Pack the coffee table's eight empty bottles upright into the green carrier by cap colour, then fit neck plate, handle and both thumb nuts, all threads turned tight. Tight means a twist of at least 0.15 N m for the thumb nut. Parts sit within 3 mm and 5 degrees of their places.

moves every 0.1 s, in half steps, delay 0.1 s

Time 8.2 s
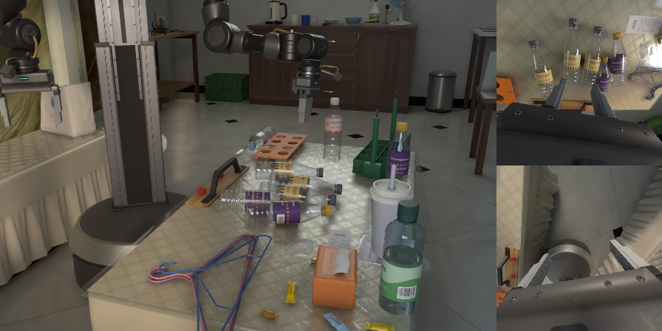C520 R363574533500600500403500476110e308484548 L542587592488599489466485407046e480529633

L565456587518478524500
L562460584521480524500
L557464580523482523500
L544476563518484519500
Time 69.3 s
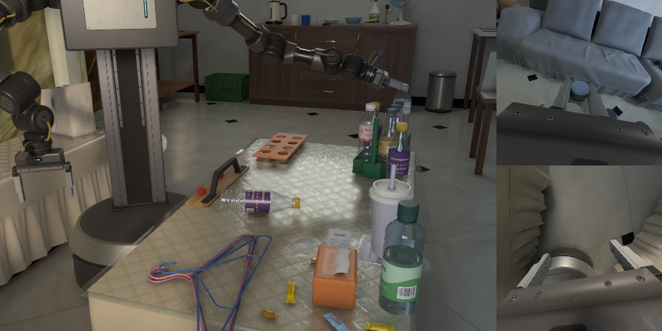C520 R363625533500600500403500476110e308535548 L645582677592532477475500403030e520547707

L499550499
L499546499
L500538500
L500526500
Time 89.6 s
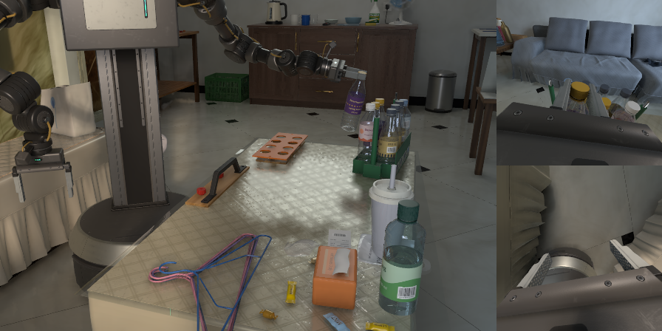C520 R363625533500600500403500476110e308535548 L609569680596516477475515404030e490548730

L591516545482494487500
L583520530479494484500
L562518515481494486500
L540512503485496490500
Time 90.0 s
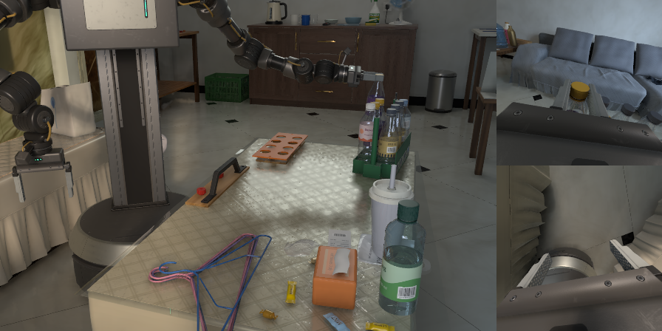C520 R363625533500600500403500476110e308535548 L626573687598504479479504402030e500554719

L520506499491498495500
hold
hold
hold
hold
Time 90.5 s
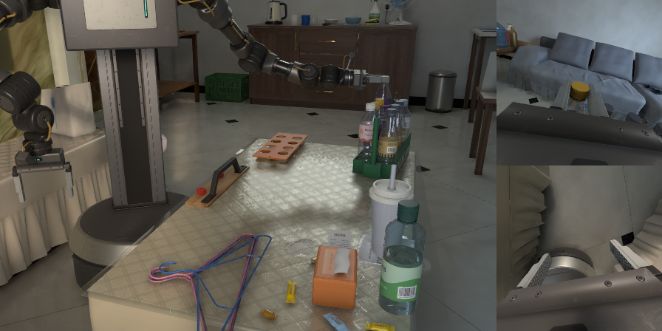C520 R363625533500600500403500476110e308535548 L629573687598501480480500402030e502556716

L500518494499500499500
L499536492
L499548492499500499500
L500548494
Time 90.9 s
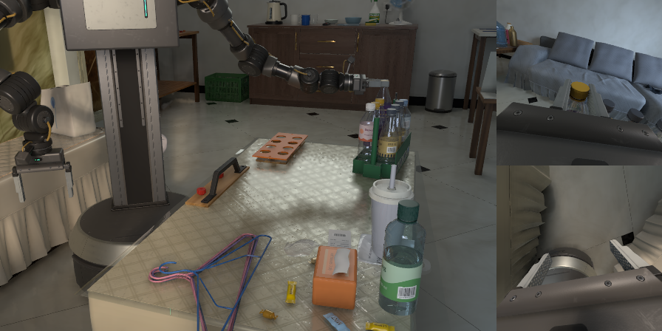C520 R363625533500600500403500476110e308535548 L629580686598500480480500402030e502559712

L500550497
L500546500
L500538500
L500526500
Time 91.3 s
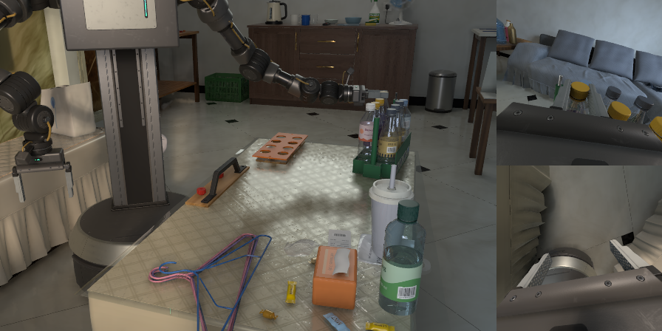C520 R363625533500600500403500476110e308535548 L629589685598499480480500402030e503562707

L500512500
hold
hold
L500502500500500500515
hold
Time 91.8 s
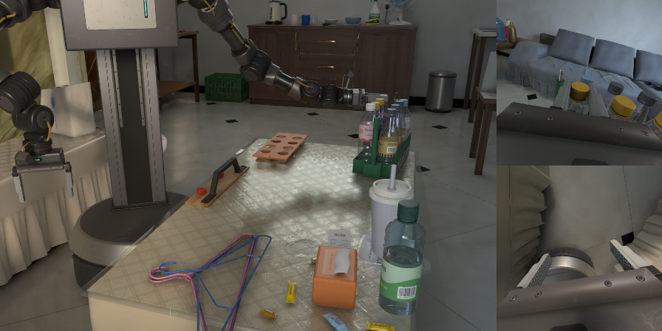C520 R363625533500600500403500476110e308535548 L629591685598499480480499402030e504563705

hold
hold
hold
hold
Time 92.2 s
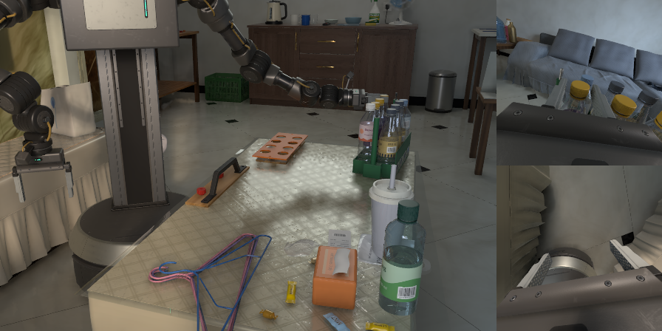C520 R363625533500600500403500476110e308535548 L629591685598499480480500402045e504563704

L490488502
L478470504
L465454509
L457444510e457482558
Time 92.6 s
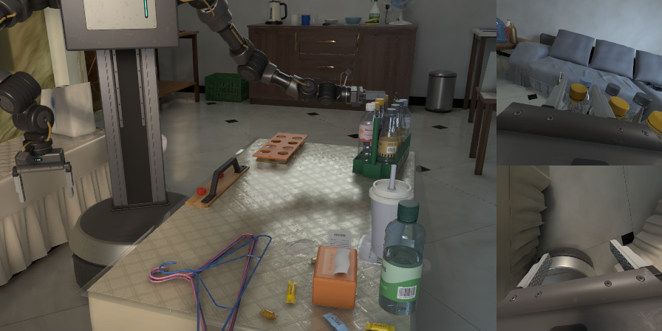C520 R363625533500600500403500476110e308535548 L625586686598500480480499402045e499562711

L458444508e459478555
L464452508e464482543
L475466504e475488528
L487484502
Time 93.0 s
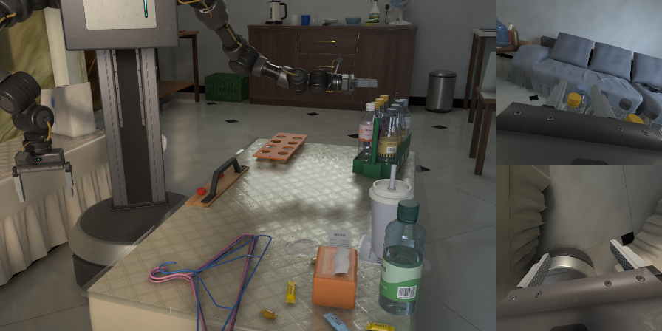C520 R363625533500600500403500476110e308535548 L618577688598500480480499402045e493558719

hold
hold
hold
B498500497
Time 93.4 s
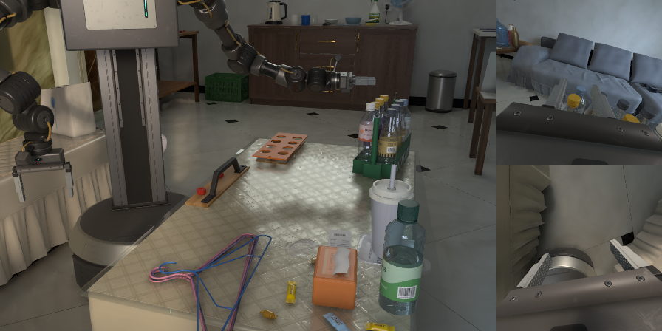C520 R363625533500600500403500476110e308535548 L617575688598500480480499402045e491558721

B494500489
B487500478
L500500500 B480501467
R497498503 L499498499 B473501456
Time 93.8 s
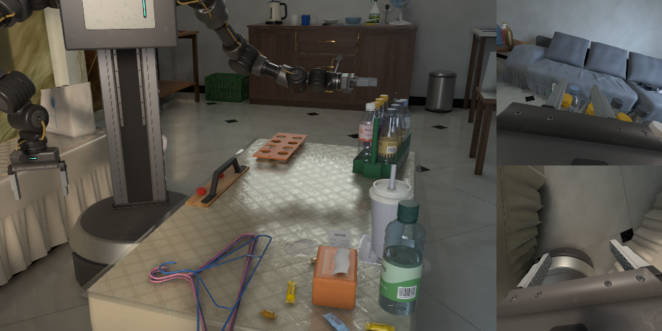C520 R356625538500600500402500480110e304535553 L617575681597500476476500403045e492558720

B467502448
R499500501 L500500500 B463502441
B459502433
R499500501 B456503428
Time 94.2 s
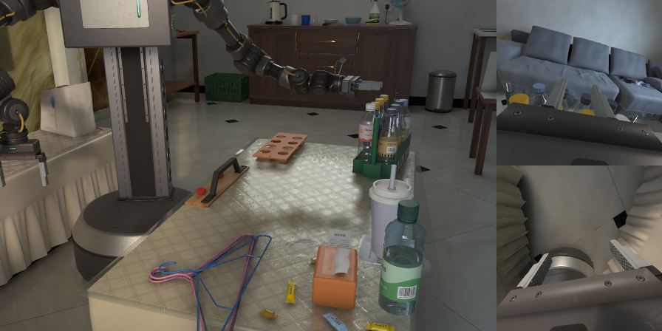C520 R333625560500600500400500497110e286535581 L615575657592499460460500408045e498558717

R499498501 L500500500 B454503424
B453503424
B453503424
B454504424
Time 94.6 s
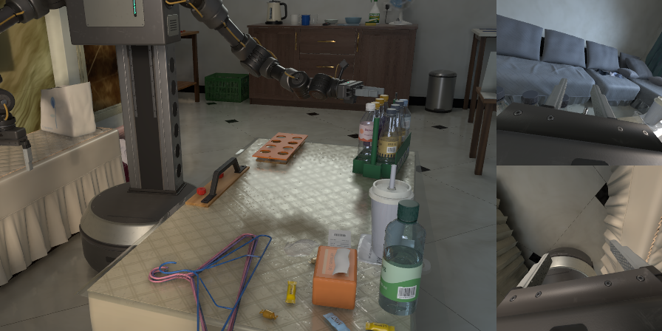C520 R309625598501600499402501520110e266535635 L605575627580499440440499420045e506558710

L499506492 B451503412
B457502426
B464501440
B471501448
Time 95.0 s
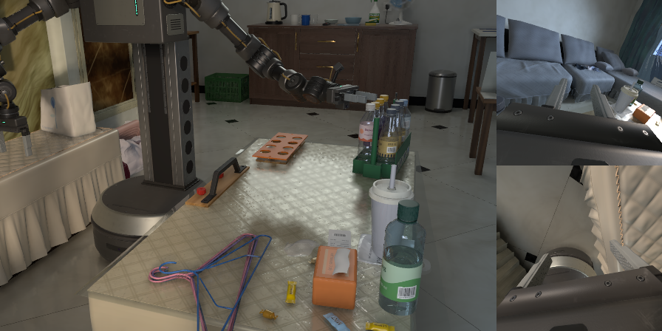C520 R294625634500600499408501540110e261535674 L590574601566499424424499434045e511558704

L503504497 B477501457
R499502499 B483500467
R500500500 B490500479
L501502501 B495500492
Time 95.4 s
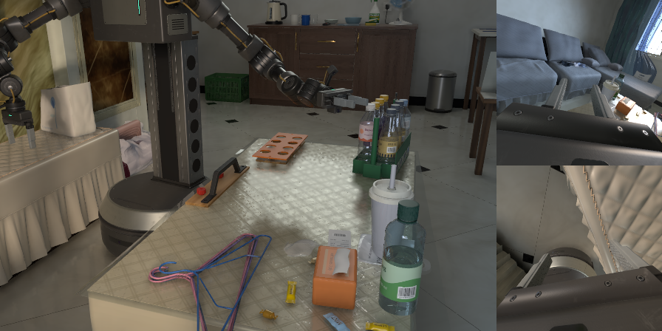C520 R290625655500600500414500551110e261535702 L580575587556499417417499444045e513558699

R501502496 L503504500 B496500506
B493500522
R501498499 L503500505 B487499538
B481499551
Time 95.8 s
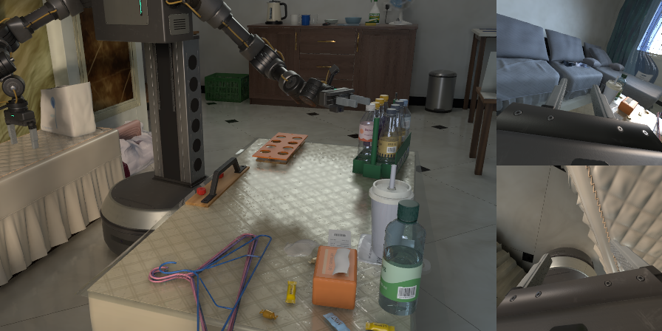C520 R295626652500600500411500546110e265535700 L588575600560499420420500440045e516558707

L503502505 B477499560
R501500501 L502498504 B475499564
B474498569
R500500500 B474498570
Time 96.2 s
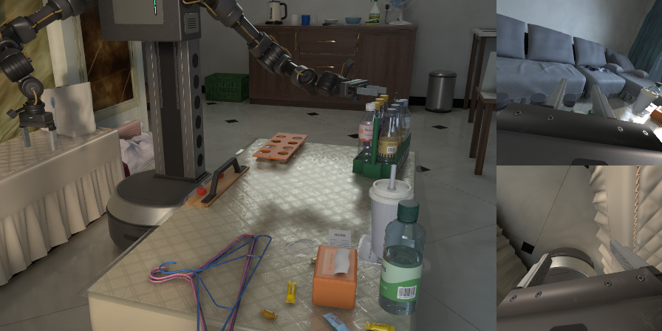C520 R317625642500600500404500528110e278535683 L615575650575499434434500425045e523558741

B476498565
B479499555
B483499545
L498498496 B487499533
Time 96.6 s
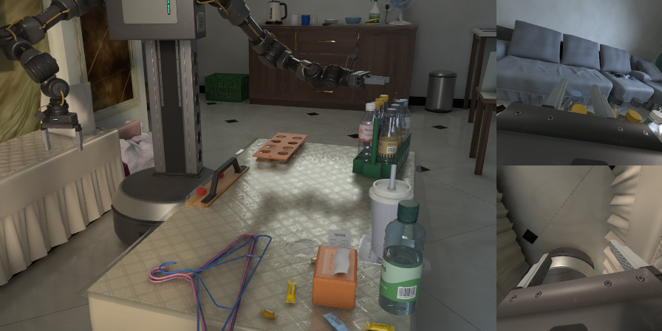C520 R336625638500600500401500512110e289535672 L629575693584500446446499416045e523557765

L498500496 B493500519
R499502501 L500500494 B500500510
R496502502 L498498493 B510500517
R499502499 L500498497 B519500534
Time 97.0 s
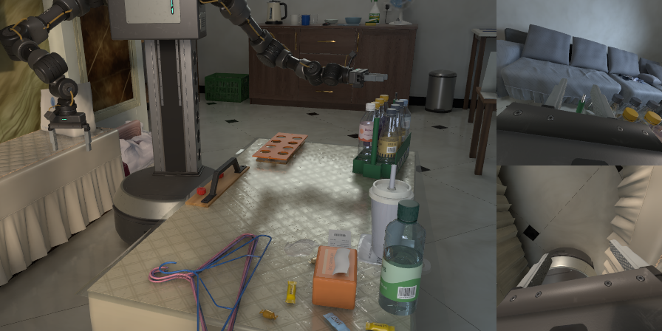C520 R342625637500600500400500507110e294535668 L631575706587499451451499413045e522558776

L501502501 B527501552
R505500497 L503504503 B533502564
L500502503 B537502570
L499500501 B537502569
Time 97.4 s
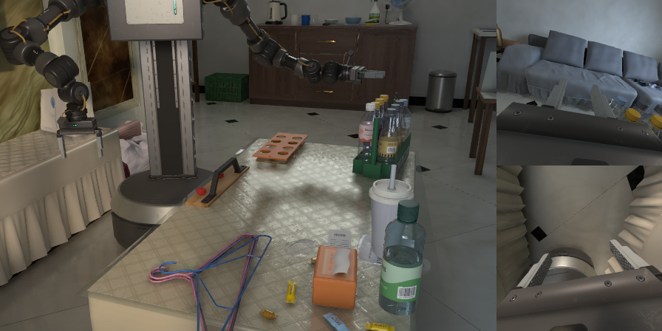C520 R361625615500600500400500492110e306535643 L636575729594499465465499406045e518558780

B535502564
L500500503 B530502557
B523501544
L501500499 B514501526
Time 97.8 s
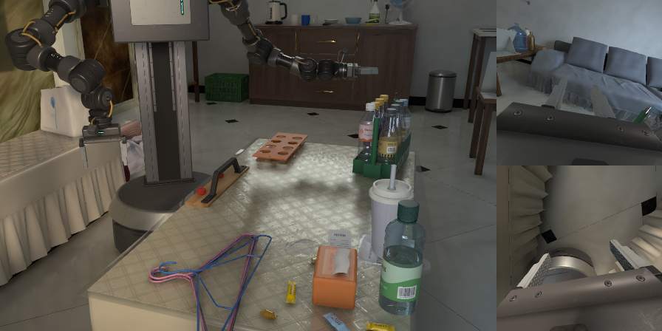C520 R388626593500600500404500473110e333535606 L636576758599500484484500401045e509558786

R496498502 L499498499
R494498500 L498498496
hold
hold
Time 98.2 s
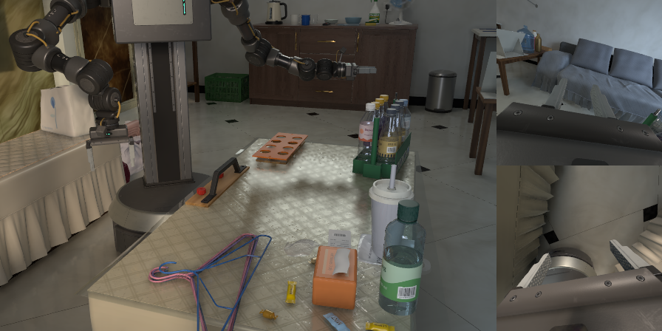C520 R390625592500600500404500471110e335535604 L635575760599499485485499401045e508558786

hold
hold
hold
hold
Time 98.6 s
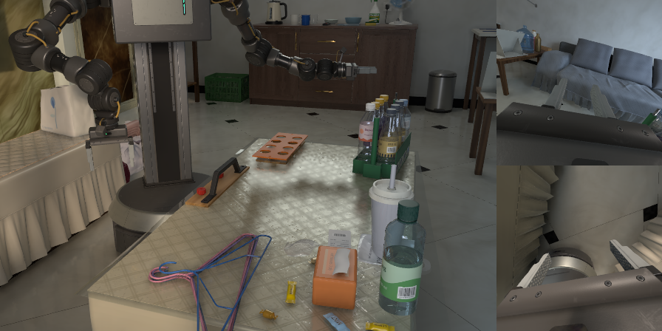C520 R390625592500600500404500471110e335535604 L636575760599499485485499401045e508558786

hold
L480492496507502495514
L457486488514506491500
L429498477521510489500
L411514464526512486500
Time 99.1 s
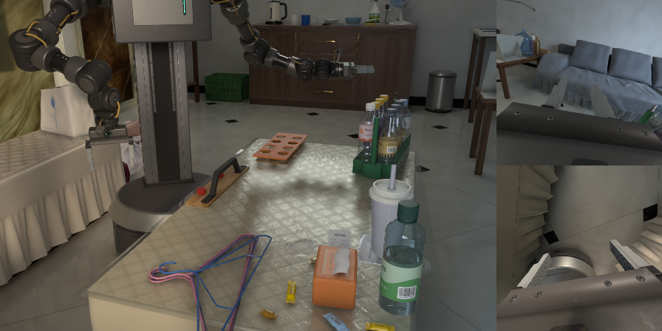C520 R390625592500600500404500471110e335535604 L631574759599497483483505402052e505558788

L402530456530514484500
L404536455530514484500
L401542455530512484500
L399544454532512485500
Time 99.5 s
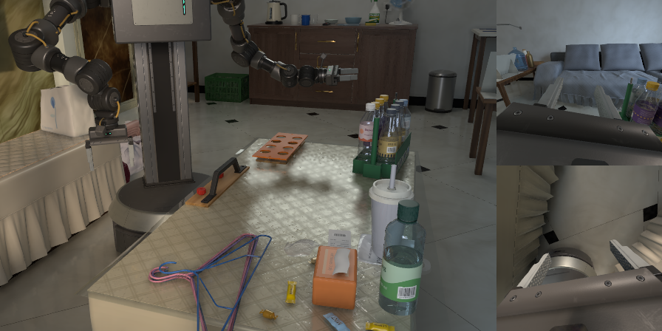C520 R390625592500600500404500471110e335535604 L609580749596491472476530408059e487560790

L401544455530514487500
L401546458530514487500
L401546458532514488500e455494506
L400546459532514488500e459490507
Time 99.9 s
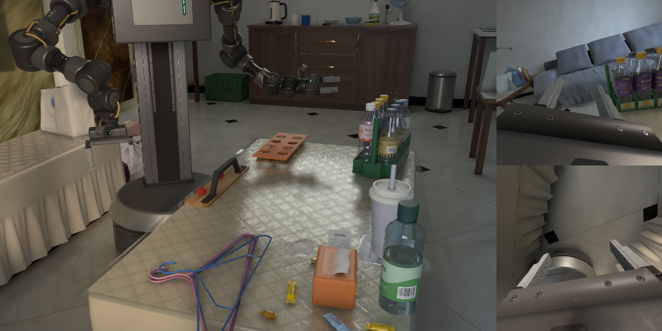C520 R390625592500600500404500471110e335535604 L588590740591489461472552420059e476560791

L400546459532514488500e461490505
L400548459533512489500e462492504
L400546459535514488500
L400546462533514489500
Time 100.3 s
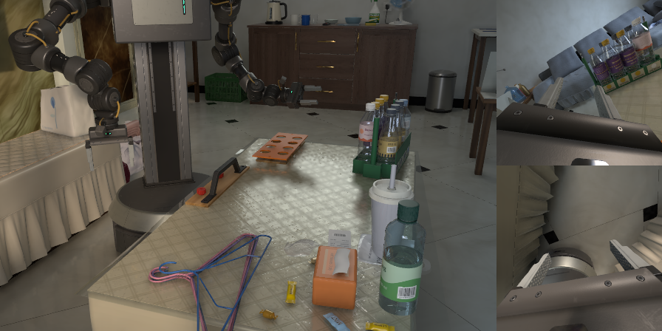C520 R390625592500600500404500471110e335535604 L566600732587493450471573438059e468558792

L400548465533514489500
L399548464533514489500
L399546464535516491500
L399548464535516491500
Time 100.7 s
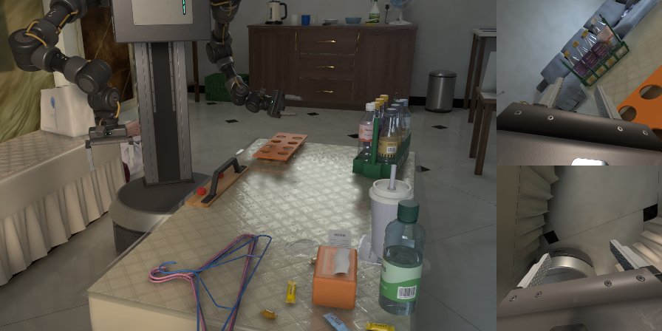C520 R390625592500600500404500471110e335535604 L547609725581498442472586458059e462557792

L400548462535516491500
L401550464535514491500
L404554463535514491500
L411554462532514491500
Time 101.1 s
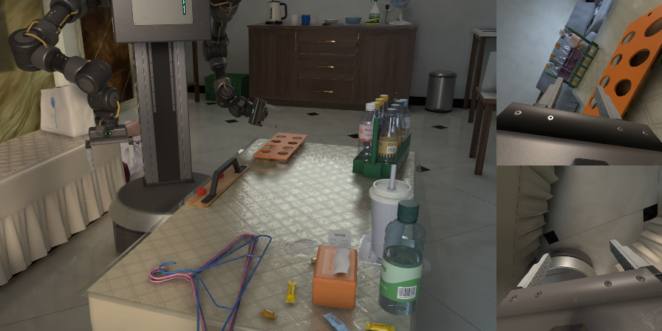C520 R390625592500600500404500471110e335535604 L525619718575509434475596485059e458556792

L437548466525512493500
L463540473518510495500
L485524484510506498500
hold
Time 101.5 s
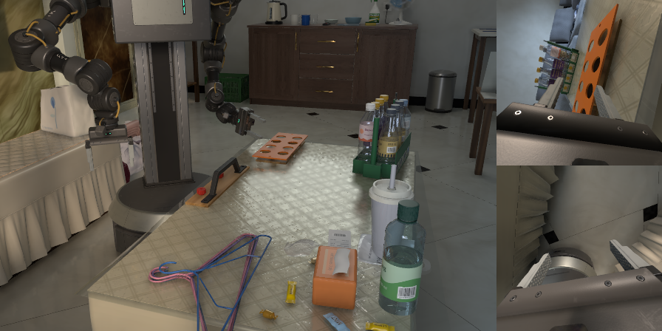C520 R390625592500600500404500471110e335535604 L511629711570518431481598505059e455559788

L500502500
hold
hold
L508510494501500501500
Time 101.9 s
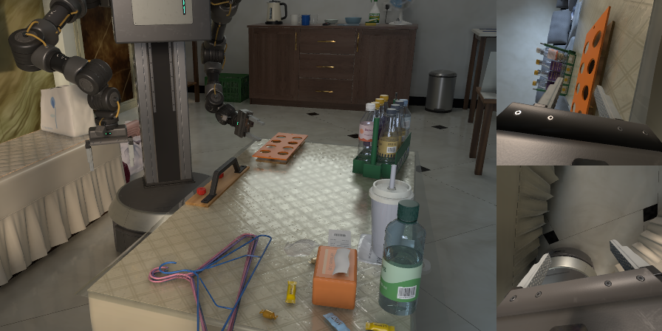C520 R390625592500600500404500471110e335535604 L510631710569519430481598507059e456559788

L516520488
L523522483
L526518480
L526512477
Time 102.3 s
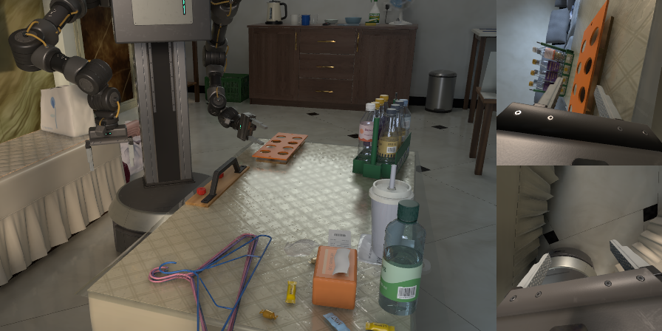C520 R390625592500600500404500471110e335535604 L513634707569519430480598508059e458562785

L526508477
L521504479501500501500
L517500483
hold
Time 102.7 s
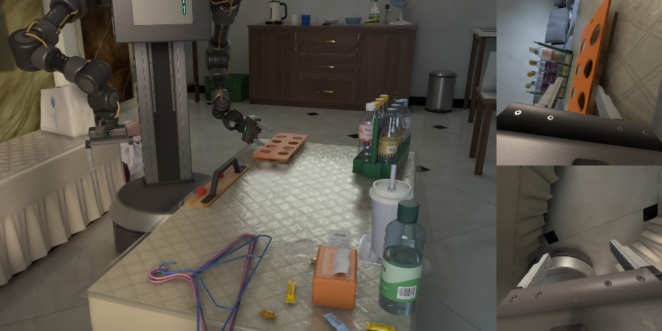C520 R390625592500600500404500471110e335535604 L519636702569520431480598508059e462566782

L504500496
hold
L500500500500500500460
L500500500500500500460
L500500500500500500460
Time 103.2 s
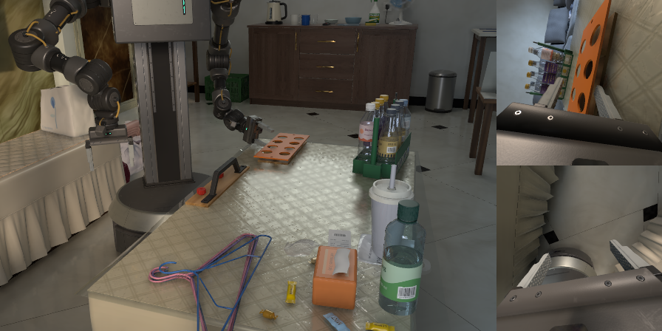C520 R390625592500600500404500471110e335535604 L519636702569520431480598508054e462566782

L500500500500500500460
L500500500500500500467
hold
hold
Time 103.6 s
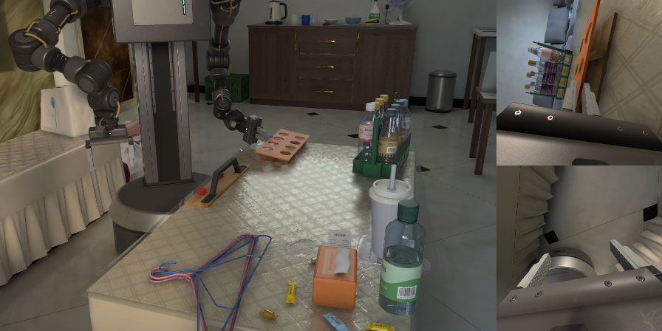C520 R390625592500600500404500471110e335535604 L519636701569520431480598508005e462566782

hold
L500490500500500500500
L503470500500500497500
L511448496497502495500
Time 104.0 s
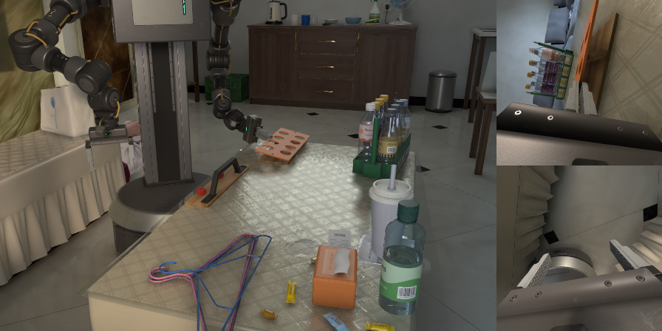C520 R390625592500600500404500471110e335535604 L519633701569520431480598508004e462565783

L528434490494504489500
L546428482489506485500
L564424476488506484500
L572424473488506484500
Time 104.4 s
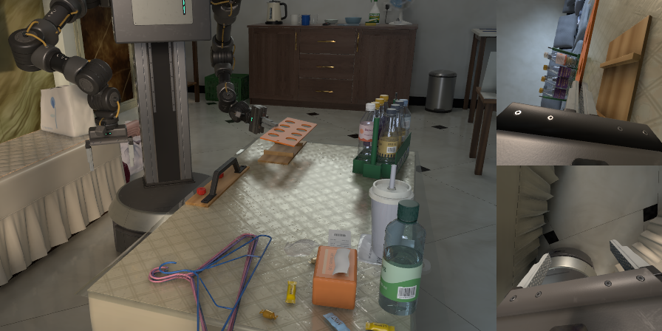C520 R390625592500600500404500471110e335535604 L528618698568509427489599503004e469562788

L576428471490506484500
L580432470490504484500
L582436468491504486500
L582438468492504488500
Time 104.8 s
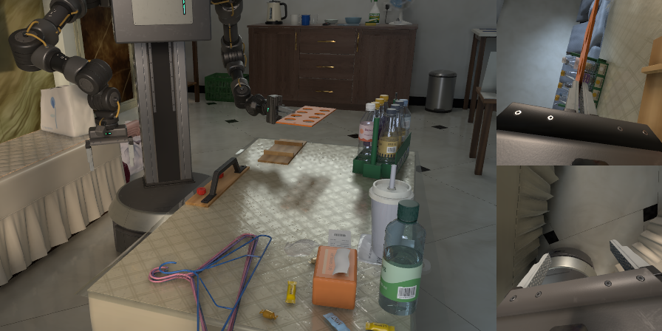C520 R390625592500600500404500471110e335535604 L543606692566499425499600497004e479562788

L584442468492504488500
L586446466494504489500
L587450465495504490500
L586452466497502492500
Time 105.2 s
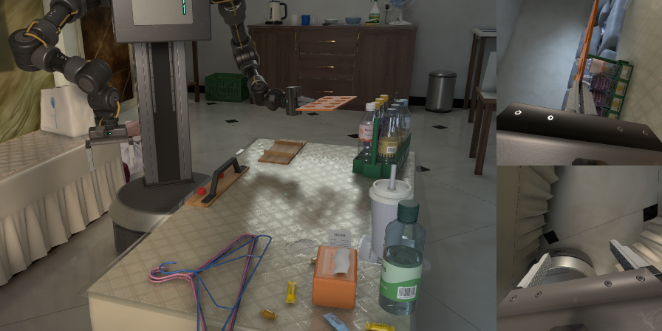C520 R390625592500600500404500471110e335535604 L561594685563490423506599492004e493563786

L589454466497502495500
L590460465498502496500
L593464462500502497500
L594468460501500499500
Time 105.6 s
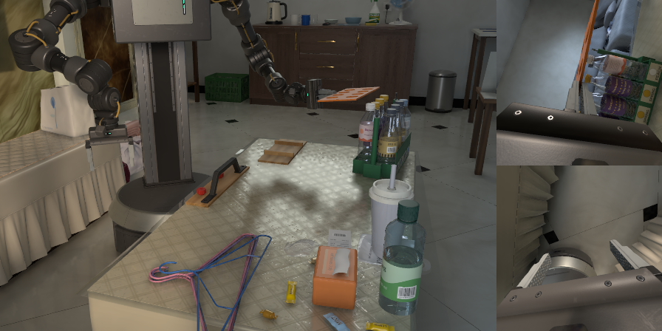C520 R390625592500600500404500471110e335535604 L583584676561486422509599490004e512563778

L593474462504500501500
L593484462506500505500
L594496460507500507500
L577510467510498509500
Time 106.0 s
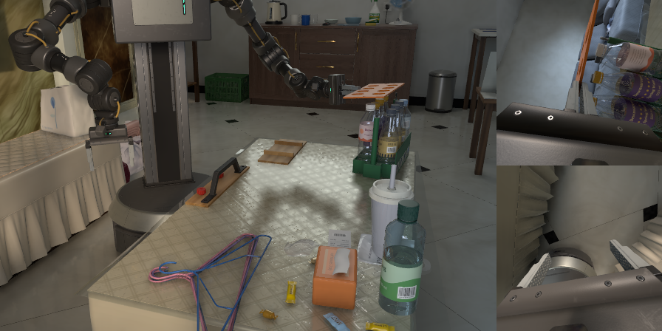C520 R390625592500600500404500471110e335535604 L600581668561491421507600494004e523561772

L551522476511498512500
L525522487508498509500
L508512494
hold
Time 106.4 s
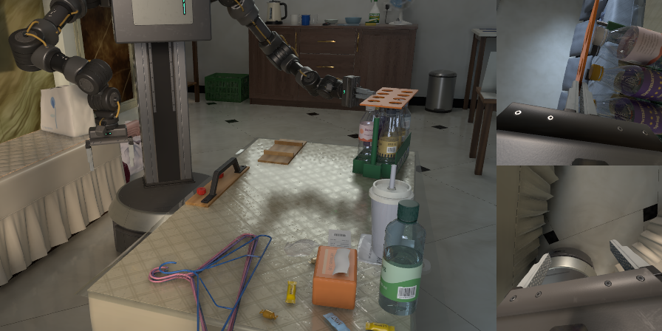C520 R390625592500600500404500471110e335535604 L610585663562500422500600500004e532560764

hold
L499498501
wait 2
L499496501
L499496501499500499500
hold
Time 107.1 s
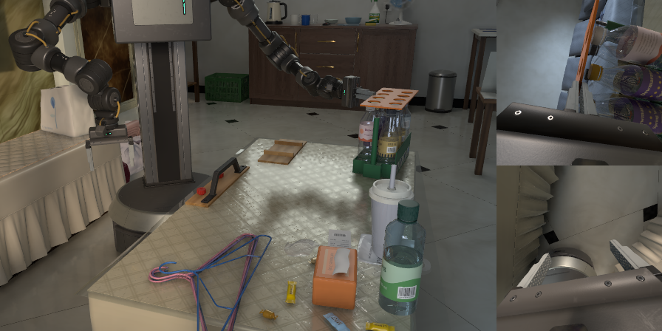C520 R390625592500600500404500471110e335535604 L610584663562500422500600500004e532559765

hold
L500504503500500497500
L499510507498500496500
L499512507
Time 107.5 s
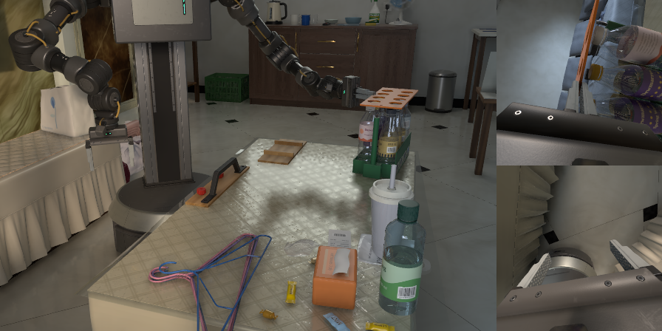C520 R390625592500600500404500471110e335535604 L610585664562500422500600500004e532560764

L499512504
L499514501
L500518500
hold
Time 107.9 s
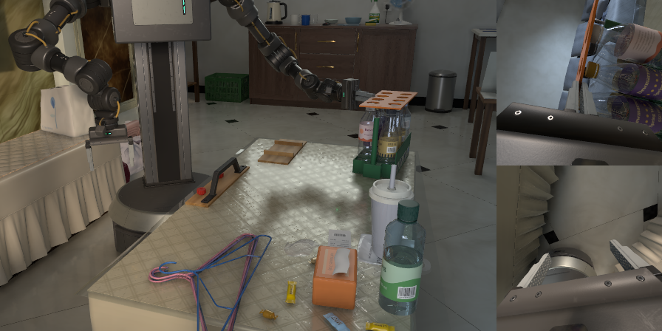C520 R390625592500600500404500471110e335535604 L610587664562497421502600498004e530561763

hold
L500516500
hold
hold
L500510500
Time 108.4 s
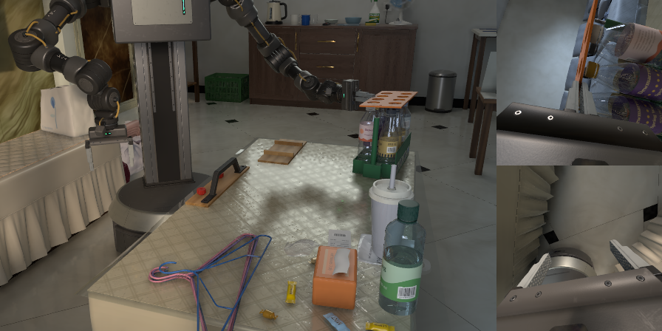C520 R390625592500600500404500471110e335535604 L610587664562496422503600497004e530562762

L500504500
L500498500
L500494500
hold
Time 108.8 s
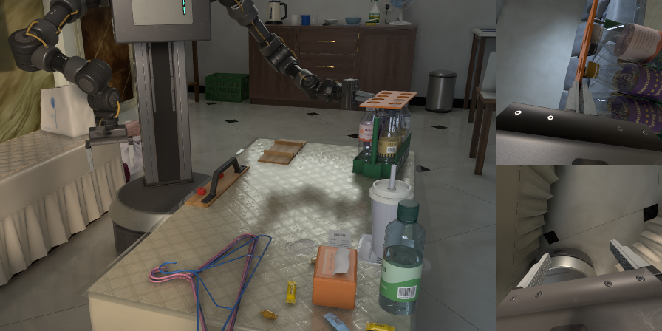C520 R390625592500600500404500471110e335535604 L610586664562498422501600499004e531561764

hold
L499496501
hold
hold
